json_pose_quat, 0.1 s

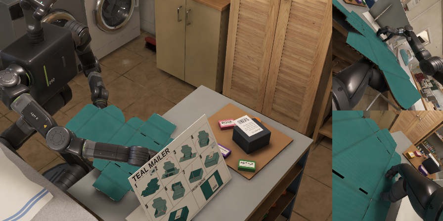R 591 -116 878, -4 1 -100, -4 100 1, 49, tips 15 15 125, 23 79 125, 6 79 125, -10 41 66, -21 39 60. L 279 -53 923, 0 -100 0, -99 0 16, 50, tips 15 -14 124, 24 -79 125, 7 -80 125, -10 -40 66, -21 -39 59. Base. Camera 1258 -1154 2279, -37 66 -66, 88 48 -1
{"right": {"position": [0.591, -0.116, 0.878], "rotation": [0.018, 0.018, -1.000, -0.004], "gripper": 0.049, "thumb": [0.015, 0.015, 0.125], "index": [0.023, 0.079, 0.125], "middle": [0.006, 0.079, 0.125], "ring": [-0.010, 0.041, 0.066], "little": [-0.021, 0.039, 0.060]}, "left": {"position": [0.279, -0.053, 0.923], "rotation": [0.539, 0.539, -0.458, 0.457], "gripper": 0.050, "thumb": [0.015, -0.014, 0.124], "index": [0.024, -0.079, 0.125], "middle": [0.007, -0.080, 0.125], "ring": [-0.010, -0.040, 0.066], "little": [-0.021, -0.039, 0.059]}, "base": [0.000, 0.000, 0.000]}

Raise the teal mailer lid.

{"right": {"position": [0.589, -0.116, 0.868], "rotation": [0.023, 0.019, -1.000, 0.001], "gripper": 0.050, "thumb": [0.014, 0.017, 0.124], "middle": [0.006, 0.086, 0.127], "little": [-0.021, 0.039, 0.059]}, "left": {"position": [0.282, -0.054, 0.923], "index": [0.024, -0.080, 0.126]}}
